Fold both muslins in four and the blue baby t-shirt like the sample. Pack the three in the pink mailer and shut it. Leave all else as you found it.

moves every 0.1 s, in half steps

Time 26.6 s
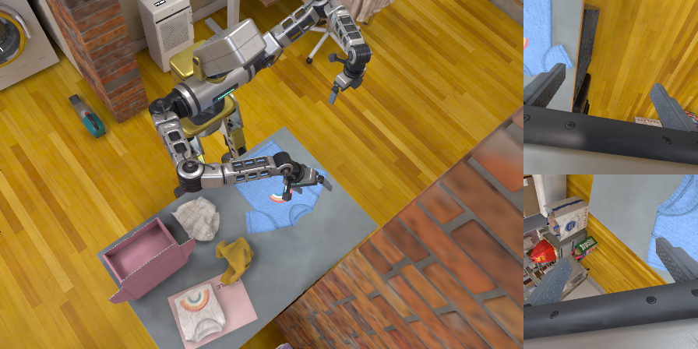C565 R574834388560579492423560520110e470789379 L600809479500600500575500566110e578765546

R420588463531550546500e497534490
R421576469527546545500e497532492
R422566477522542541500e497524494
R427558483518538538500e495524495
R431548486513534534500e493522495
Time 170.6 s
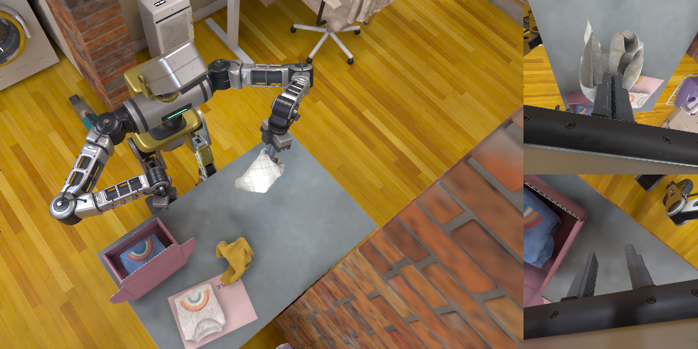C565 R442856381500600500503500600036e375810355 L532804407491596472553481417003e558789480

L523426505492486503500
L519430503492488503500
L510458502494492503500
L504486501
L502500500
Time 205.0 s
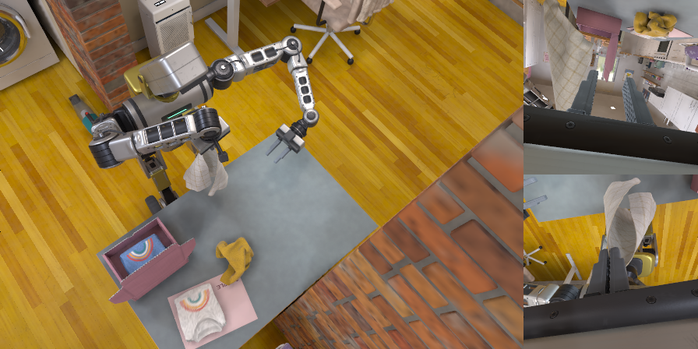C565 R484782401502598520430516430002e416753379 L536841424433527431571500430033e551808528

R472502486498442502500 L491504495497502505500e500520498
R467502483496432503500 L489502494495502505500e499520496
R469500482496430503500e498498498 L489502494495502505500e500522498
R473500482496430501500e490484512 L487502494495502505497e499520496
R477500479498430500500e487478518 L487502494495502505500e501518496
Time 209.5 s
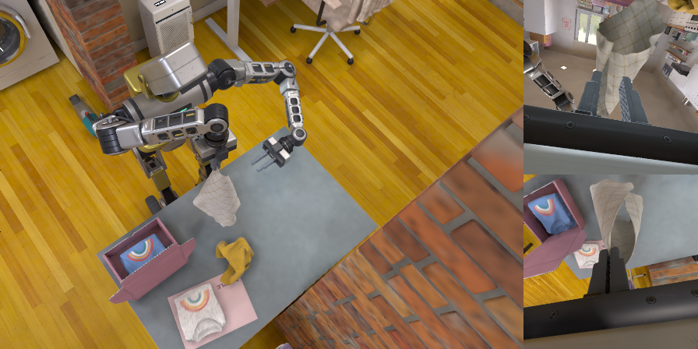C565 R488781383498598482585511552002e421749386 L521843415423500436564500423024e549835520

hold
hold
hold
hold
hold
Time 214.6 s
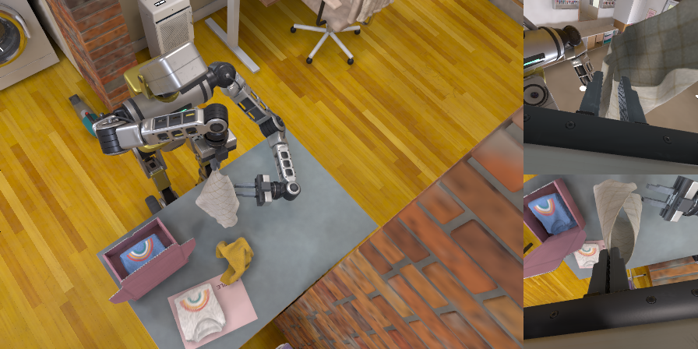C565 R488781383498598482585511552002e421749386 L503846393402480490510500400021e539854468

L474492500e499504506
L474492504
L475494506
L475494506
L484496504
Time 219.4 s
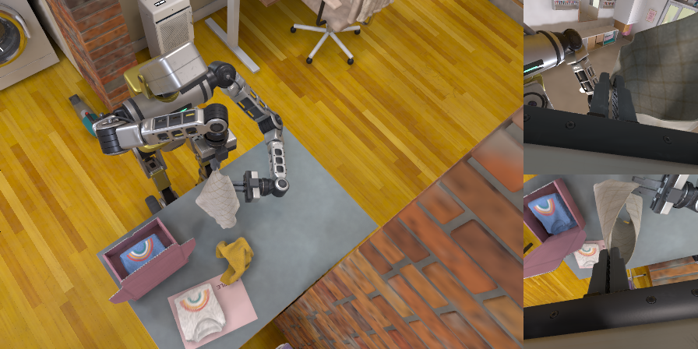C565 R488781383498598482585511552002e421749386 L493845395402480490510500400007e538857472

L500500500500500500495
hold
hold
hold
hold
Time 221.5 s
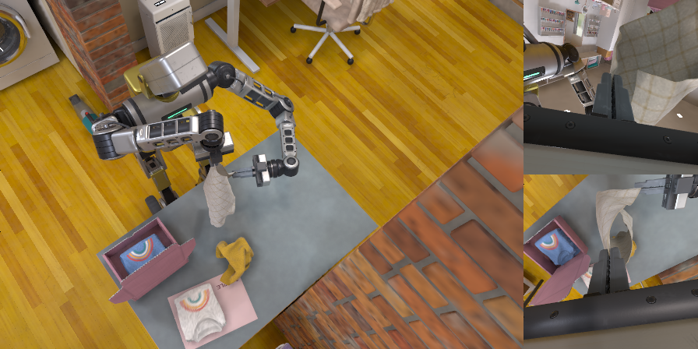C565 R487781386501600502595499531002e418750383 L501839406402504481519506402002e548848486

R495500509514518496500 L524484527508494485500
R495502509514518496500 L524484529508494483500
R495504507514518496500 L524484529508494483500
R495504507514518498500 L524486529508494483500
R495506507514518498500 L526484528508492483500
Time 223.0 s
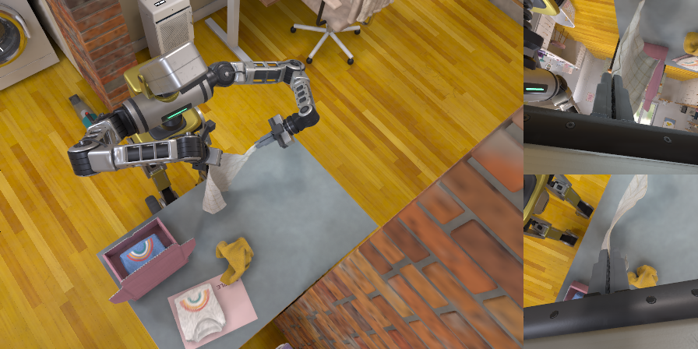C565 R484788394521592534597486478002e403755373 L522825429421554470541510410002e557822512

R499516510514518496500 L522480525508492483500
R501516510514518496500 L520480525508492485500e499470518
R502518512516518496500 L522480525508494485500e499470518
R502520512516518498500 L522480523508494483500e499478510
R504520512514518498500 L519480521508494483500
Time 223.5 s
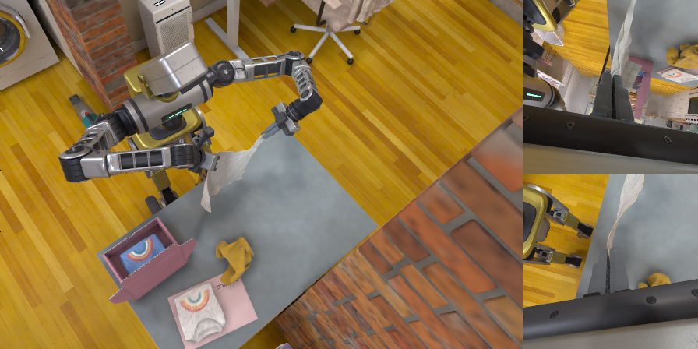C565 R484793397530586542591488460002e397758370 L528819435433568470549509413002e556815516

R504520514514518496500 L519480521508494483500
R504520516514518496500 L518480524508494483500
R506520515514518496500e483504496 L517482522508492483500
R508520515514518496500e484502498 L517482522508492483500
R506518515514518496500 L519482521508494483500
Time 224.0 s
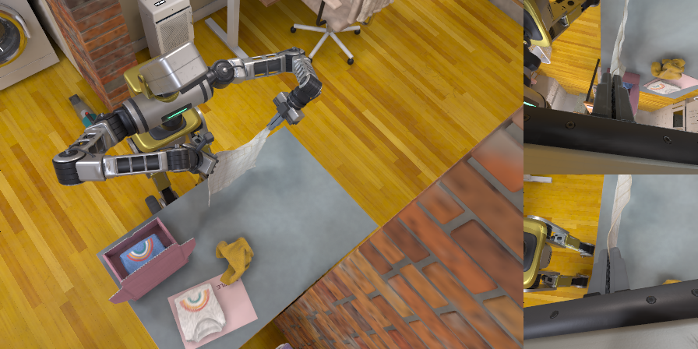C565 R486799401541579547582491444002e392760368 L533814442447580471556507417002e556811517

R506518515514518496500 L517484520508494483500
R508518515514518496500 L517486520508494483500
R508518515514518496500 L515486520508494483500
R509518517514518496500 L515484520508494483500
R509518517514518496500 L515484520508492485500
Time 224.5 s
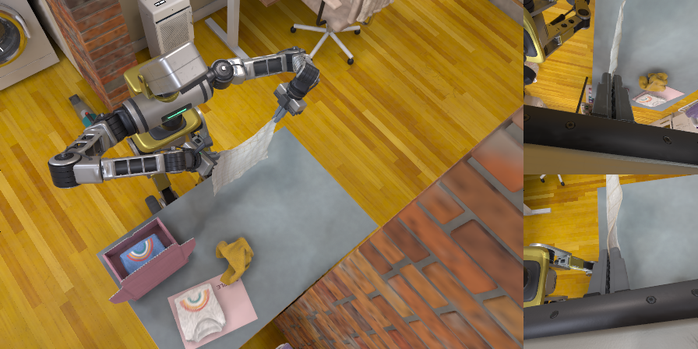C565 R488804405552571548571496430002e388762367 L537810447462589474561503421002e557809516

R511516517514518496500 L517486518506492485500
R511516517514516496500 L515488518506494485500e502486502
R505510509508510499500 L508494511504496489500e499488504
L503498504
hold
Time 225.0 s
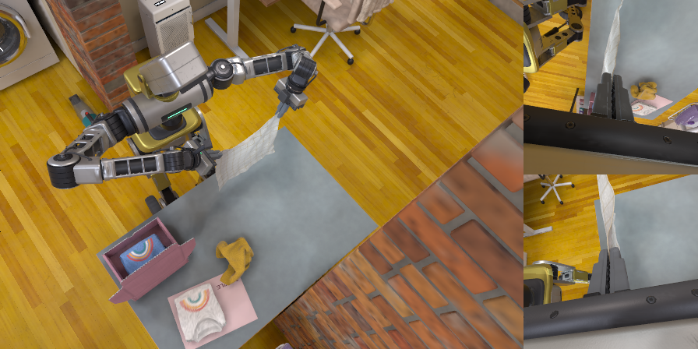C565 R489806408558566548564500423002e387763367 L540808450472593476564500424002e557806515

hold
hold
hold
hold
hold
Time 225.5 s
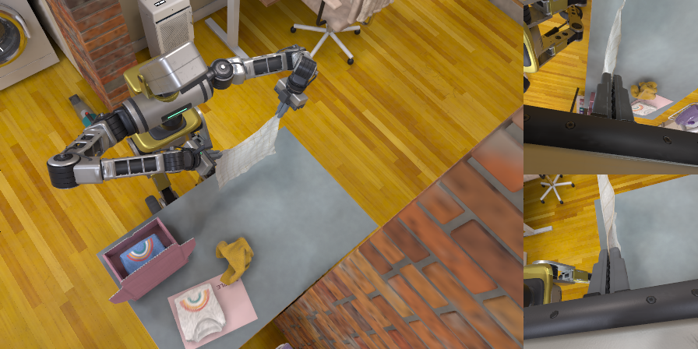C565 R489806408557566548564500423002e387763367 L540808450471593476564500423002e557806515

hold
hold
hold
hold
hold
hold
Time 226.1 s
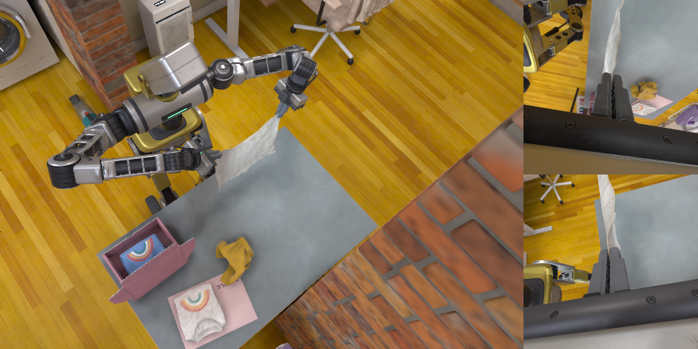C565 R489806408557566548564500423002e387763367 L540808450471593476564500423002e557806515

R491510491 L491510491
R481520483 L483520482
R480526477 L483524478
R484526476 L487524480
R493524479 L495526482
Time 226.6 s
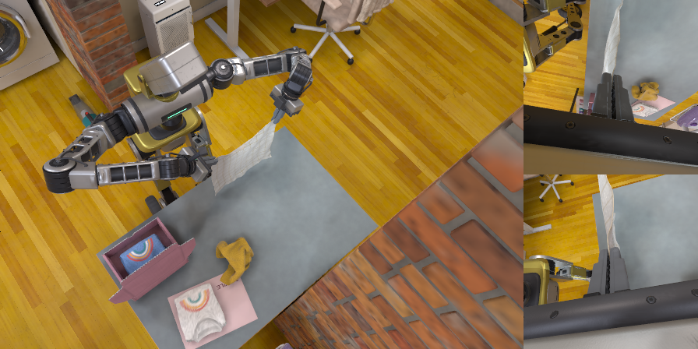C565 R486811404558566548564500424002e383767365 L536813446472593476564500423002e557808514

R499524480 L501524482
R507524479 L507524481
R513524478 L513524478
R520524473 L520524473
R525524466500502500500e523512491 L525524466
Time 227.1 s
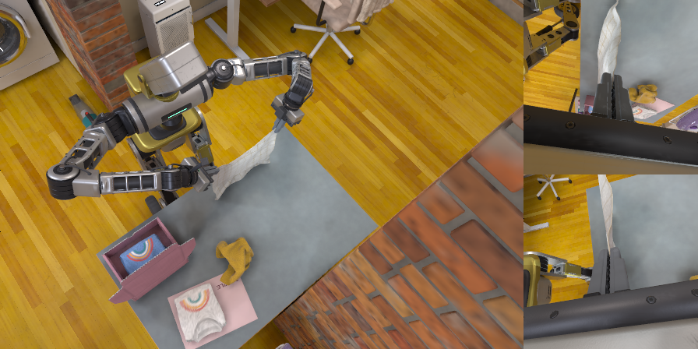C565 R488818397557566548565500424002e385771362 L539819440471593476564500423002e558810512

R529526461e525514490 L529526461
R531528461e529520488 L531528461
R531532461e530522487 L533530461
R532534459e532524487 L534536459
R536540456e536528487 L536540456
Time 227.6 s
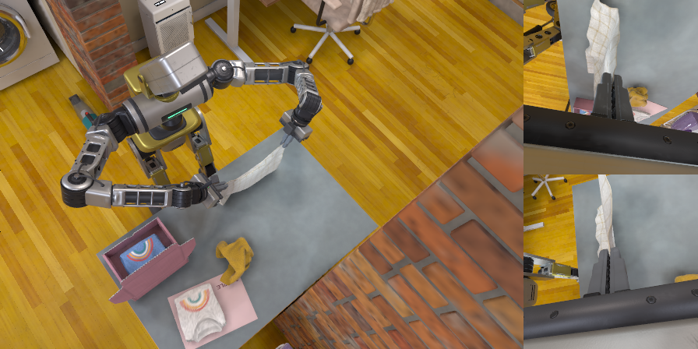C565 R496826387557566548564500423002e394777358 L547827429471593476564501423002e560814503

R540542454e541532488 L538542454
R538544456e541534490 L538544456
R536544456e541532492 L538544458
R534544459 L536542458
R535544460 L533544461
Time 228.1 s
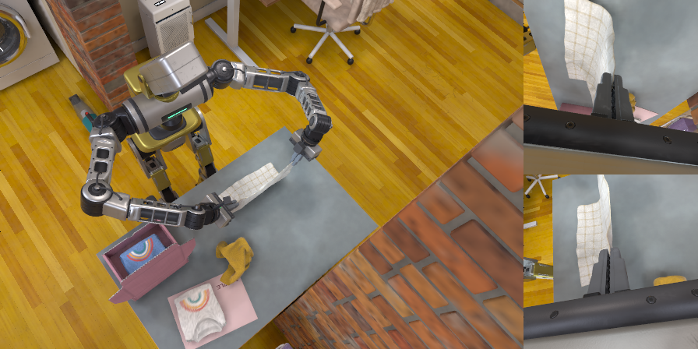C565 R506838375557566548564500423002e405786356 L557839417471593476564501423002e560819494

R533544463 L531544463
R529544465 L531544465
R528540468 L528540468
R526538468 L526538470
R524534472 L524534472
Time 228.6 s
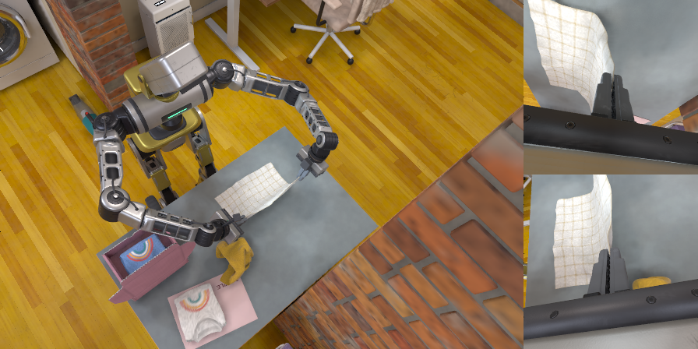C565 R514850365558566548564500423002e414796355 L565851408471593476564501423002e559823486

R522532474 L522532474
R521530477 L519528475
R517528477 L519528477
R517526479 L517526479
R515524482 L515524482
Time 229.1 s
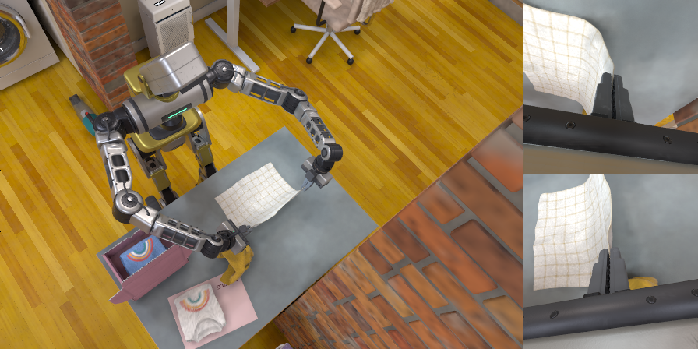C565 R520858359558566548564500423002e422804357 L571859401471593476564501423002e558825478

R514522484 L514522484
R512518486 L512518486
R507512493 L507510493
L502504498500500498500
hold
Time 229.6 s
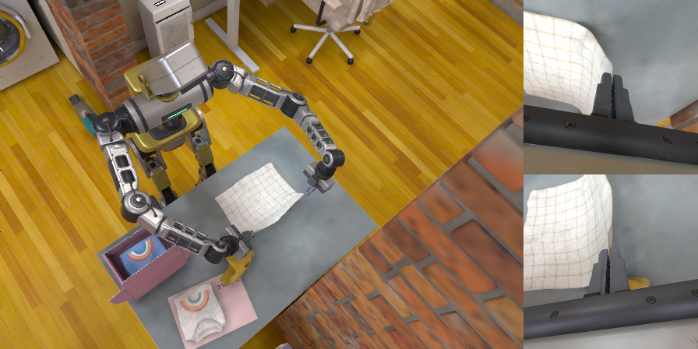C565 R522861356558566548564500423002e427808359 L573863398472593476564500423002e557825475

hold
hold
hold
R493490507498498498500 L495488507498500498500
R488478514493498497500 L488478512497500496500e508490527
R483474519491498497500 L484474516497500494500
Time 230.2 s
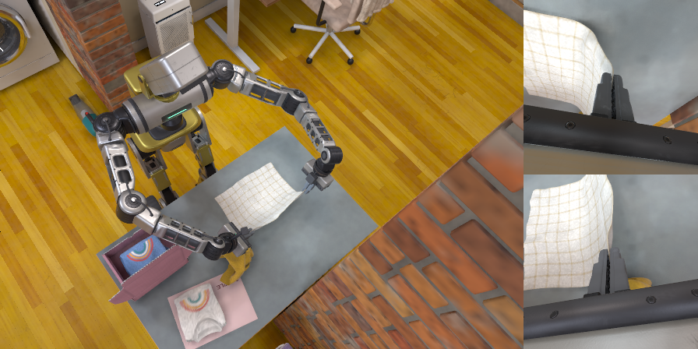C565 R520858358558567547565497424002e424805358 L571860400474593475564497423002e558824478

R483478521494498499500 L485478518495500495500
R483484521494496499500e475472494 L483484521495500497500
R481488523493496497500e473472494 L481488521497500496500
R478494526489496496500 L479492523495502493500
R474496528485496494500 L478496526492502489500
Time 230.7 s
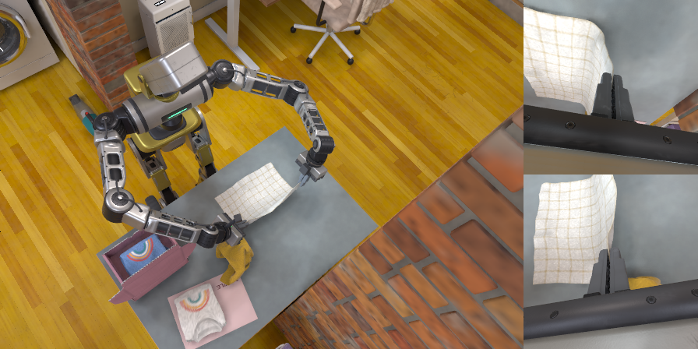C565 R515855364558569543567488427002e416798355 L566856406479593471563490423002e559824488

R472496530485494494500 L478498530492500489500
R472496530485494494500 L476498530492500489500
R472500530485494494500 L476498530492502489500
R472500532483494494500 L476500530492502489500
R472502532481492495500 L476502530492502487500
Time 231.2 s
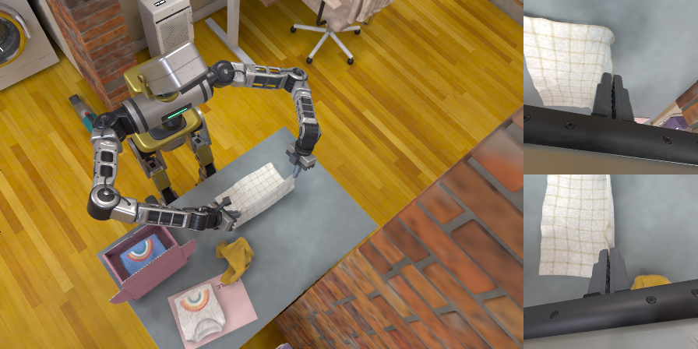C565 R507855373560572535570474434002e407790355 L560856414490593464561477424002e558823502

R472506530479490493500 L476506532490502485500
R472512528477492493500 L476512532489502483500
R474516530474492492500 L476516530489502483500
R474518530474490492500 L478518530489502483500
R476520528477490493500 L482518527490502485500
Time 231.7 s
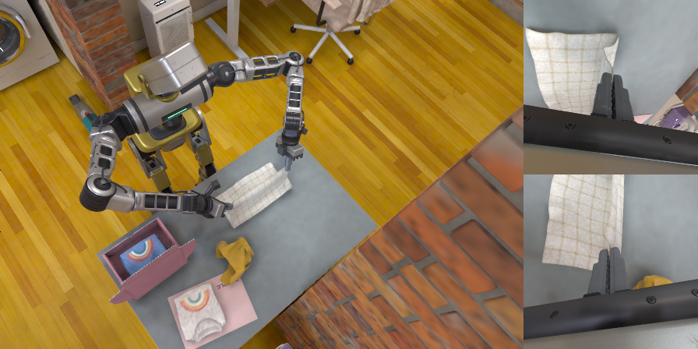C565 R500859382563573524572455448002e405780358 L553860423503589455554461426002e555818518

R481518523481492495500 L485516522490500487500
R487514518485494494500 L488514516492500489500
R488510518489494494500 L492512513494502489500
R488510514487496496500e524472523 L492512513495502491500
R491510509485496496500e511492508 L492512513493500491500
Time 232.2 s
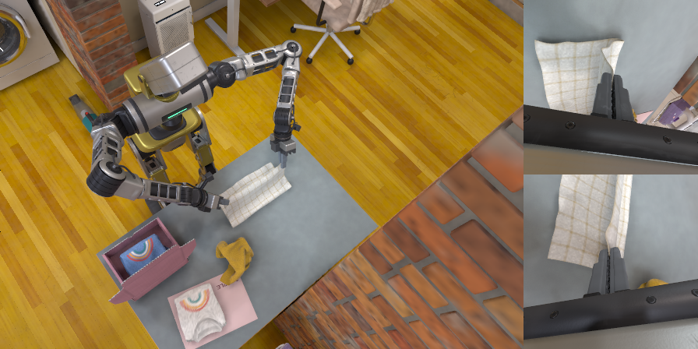C565 R497862386566573519572446457002e413769365 L550863427511585449549450429002e552812526

R487514508483496496500e502504498 L492512511493500491500
R483520509479496497500e501510494 L492512511495500491500
R483520511481494497500e505510495 L492514511495500491500
R486520514481492495500 L492518515492500487500
R487526518476490491500 L490526518489502483500
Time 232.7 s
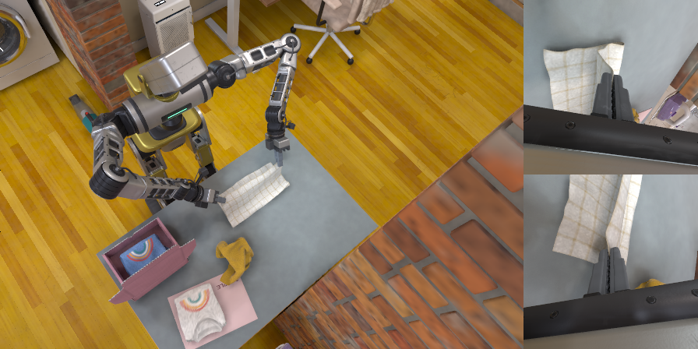C565 R493867390569572510571436472002e415770364 L548868430519579442543440432002e550807530

R485530518476492491500 L488528518489502483500
R485530518481494493500e517528491 L488528518492500485500
R488530516485494494500e515536490 L490530516494500487500
R490530516485494496500e517538489 L492530513494500489500
R492532515485494496500e521540493 L494530511493500491500
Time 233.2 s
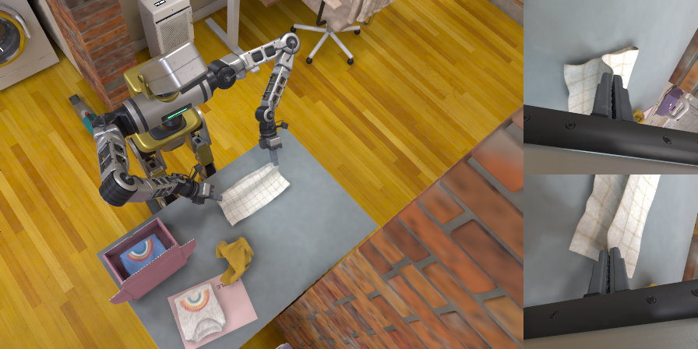C565 R490875394572569503569428487002e420778362 L545876434528572436535431437002e549806532

R494534517485496496500e523544493 L493532509493502491500
R496534515485496494500e521544491 L493532507494502489500
R498532512487494494500e519548495 L493530505494500489500
R499524508491496495500e512538496 L494522503495500493500
R501512504496498499500e506520499
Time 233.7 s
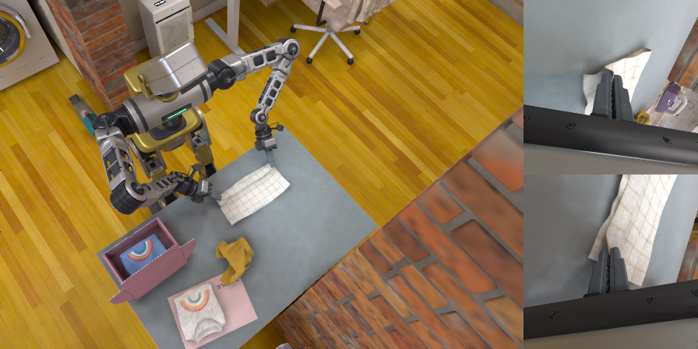C565 R489883398575566498566425498002e425790360 L543882435532565432529424441002e549811531

hold
L502506502502500500500
hold
hold
L501504504
hold
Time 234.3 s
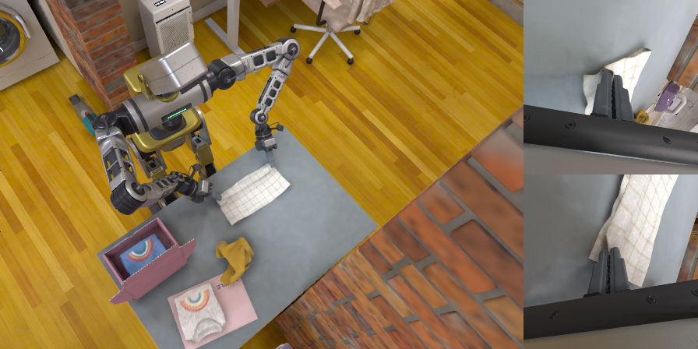C565 R489883398575566498566425498002e425790360 L543882435533565431528424441002e549811531

R498500502 L499504506502504500500
R497500507 L495506509502508500500
R494500511 L494506511504510501500
R494500511 L494504511502510502500
R493500509 L493500509500512500500
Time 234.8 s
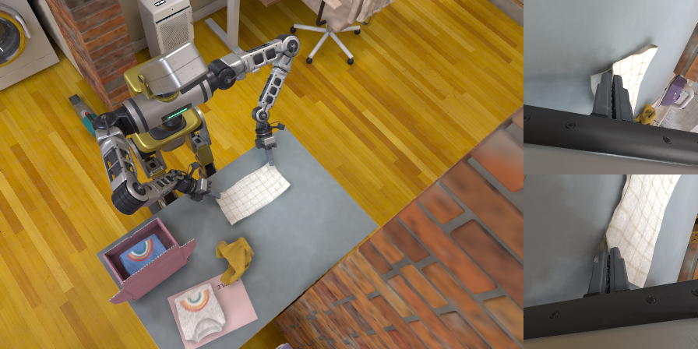C565 R488883400575566498566425498002e425791360 L541883438527566430524425438002e549808532

R493502509 L491500509500512498500
R495502507 L495500507500510500500
hold
hold
hold
R504500497 L503500495
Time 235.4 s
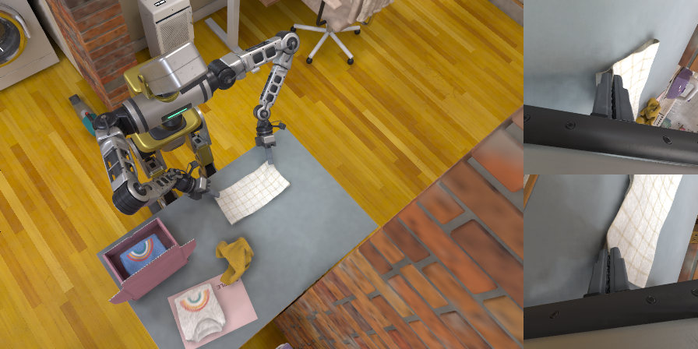C565 R487883401575566498566425498002e426791360 L540883439523566429521425437002e548805533

R509500493500500500510 L505500491500500498510
R507500493500500500507 L505498493500500498507
L502498498500500500500
L500500500
R500498500500500500506 L500500500500500500506
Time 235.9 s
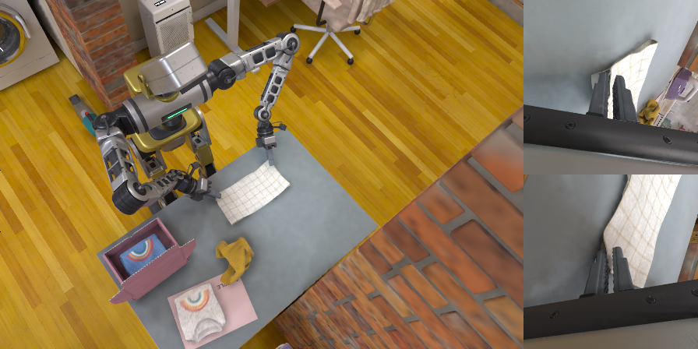C565 R488883400575566498566425498008e426791360 L541883438523566429520425437008e548806533

hold
hold
hold
hold
R498496500 L503498504502504502500
R494492501 L505496507504508501500
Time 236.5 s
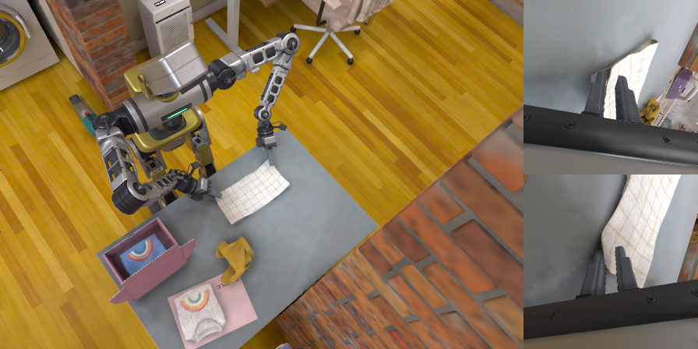C565 R488883400575566499566425498014e426791360 L541883438522567429520425436014e548805533

R488490500 L508494513504510501500
R482486501e476496491 L511492519504512501500
R478482501e470496490 L513492522504512501500
R478482499e468496491 L514492524504510501500
R486490500e481496495 L511494517
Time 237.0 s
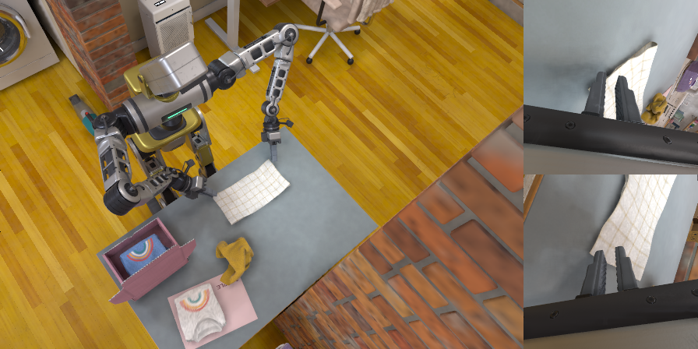C565 R483879400575566498566425498014e419789358 L545881443514570430514428432014e545795536

R496496501 L503498506500502500500
hold
R500500500
R504496499500500500503 L502498500
R523476493498498502500 L516488496507496503500
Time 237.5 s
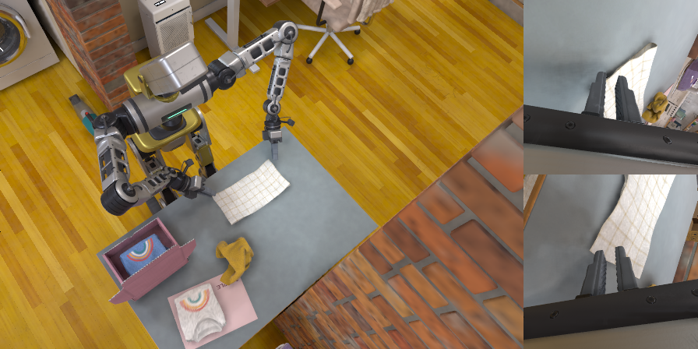C565 R483878400575566498566425498017e419788358 L545880444514570430514428432014e545794536

R547454487499496504503 L527476494513494508503
R556446486499496504500 L531470491516494510500
R556448486499496504500 L531468489514496510500
R553454488499496506500 L529468490514496510500
R547462491497496507505 L529470490516494510503
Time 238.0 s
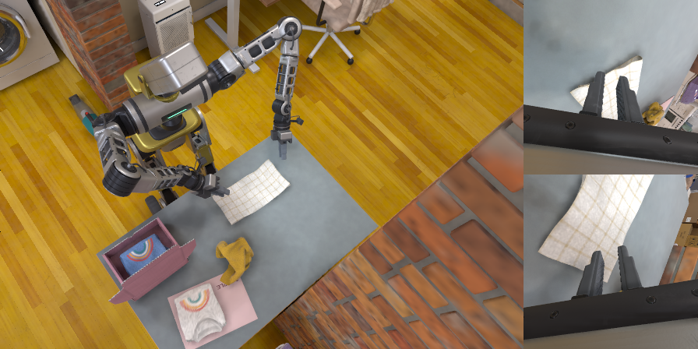C565 R497865396572570500570428502020e423770368 L553873442511579440523439424017e546777525

R540472498497496505500 L525472488516494510500
R535482503499494506500 L522474487514494510500
R527490508498490512500 L520476487511492508500
R524496511492486517504 L521478489509490507500
R524500513491482520500 L521480491507490505500
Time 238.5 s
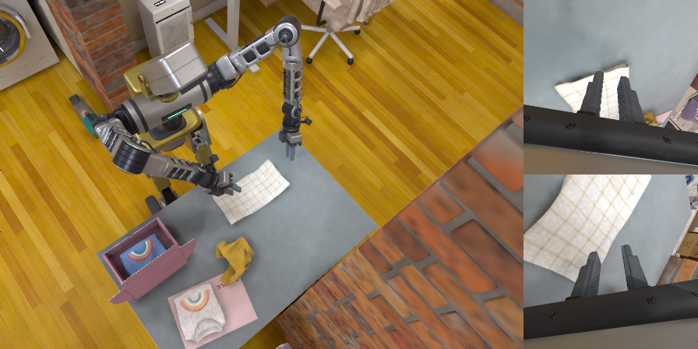C565 R506861397564576503576436510029e432760381 L559866438508587451533451419020e541756499

R522502513493482521500 L521480489507490505504e476470447
R520502511495486519500 L517482489507490505500e486484476
R518502512494488517500 L515484492505492505500e495494497
R516502512494486517505 L517484493505490505500e499498504
R518504512493484519500 L517484493507490505500e499498504
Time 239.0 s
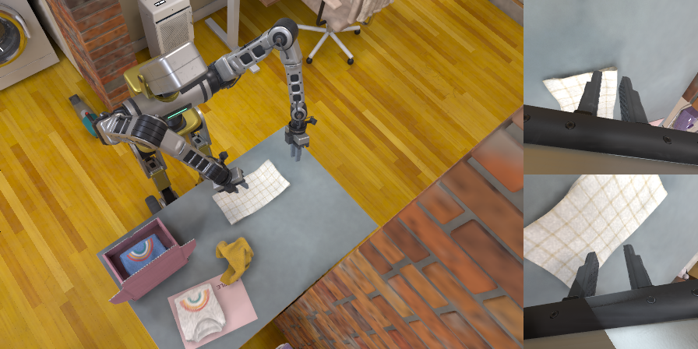C565 R511861400549587506584451525034e442755398 L564861436507590457542458420024e537752493

R516506510494486517500e528506536 L515484492507490505500e498498502
R509504505498492510500e510508502 L510492497e498500500
Re497506482
Re493504479
R500500500e493506477
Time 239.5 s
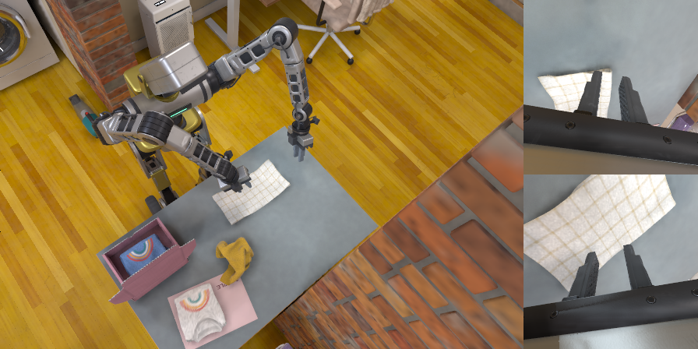C565 R514862402541591507586459532034e445757400 L566859435507591460546461420024e537751493

Re493506477
Re493506477
Re493508477
Re492510475
Re490510471
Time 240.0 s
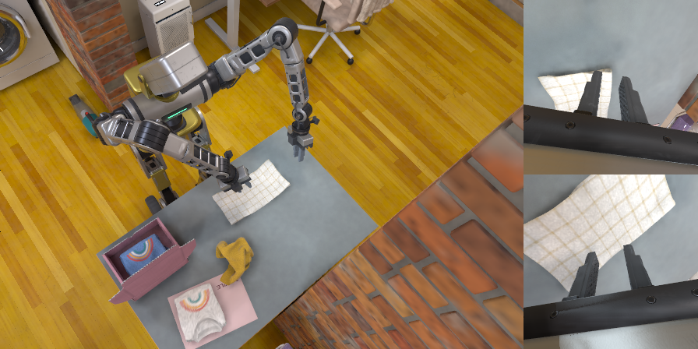C565 R514862402541591507585459532034e443759393 L566859435507591460546461420024e537752493

Re489512469
Re489516467
Re488520463
Re486526458
Re485532454
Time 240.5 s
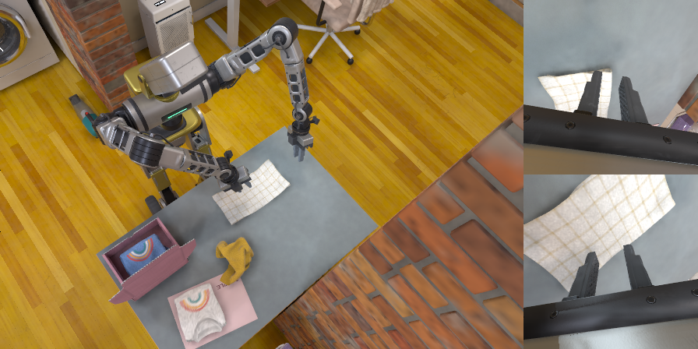C565 R514862402541591507586459532034e439763384 L566859435507591460546461420024e537752493

Re482540450
Re482548446
Re482558446
Re480564448
R504504501497496505500e495558466 L501496496502498502500e500502500
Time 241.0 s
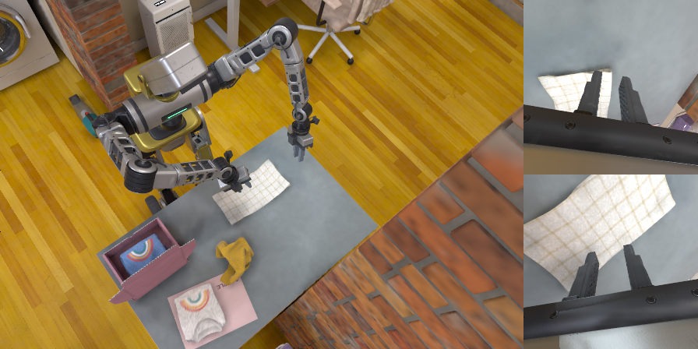C565 R514862402541591507586459532034e434777370 L566859435507591460546461420024e537752493

R511508506494490513500 L509488493505494503500e500502502
R518512512493484519504 L517484491507490505503e502502500
R518514513493482521500 L519484491509488507500e501500496
R516518512493482521500 L515486490509488507500e503502491
R516522512493484521500 L513486490509490505500e503502491
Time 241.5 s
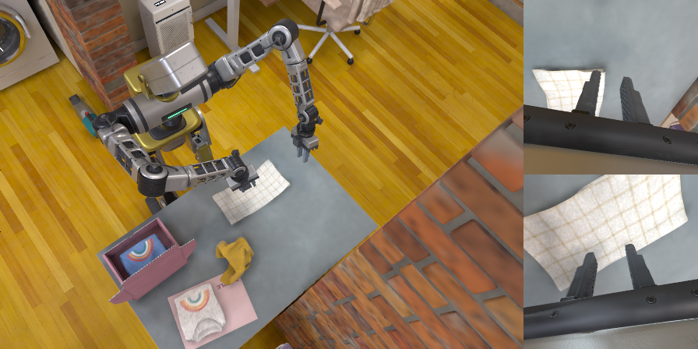C565 R518865404525597506586476545038e443785373 L569856432506594467555469422027e538752492

R516526512493484521504 L513486492507490505500e503502491
R516530510493482521500 L513488490507488505500e502502490
R513534508493482521500 L511488490509488505503e504504489
R511538508491484522500 L511490490509490505500e504506489
R507530509492488515500 L507492493505492505500e505506491
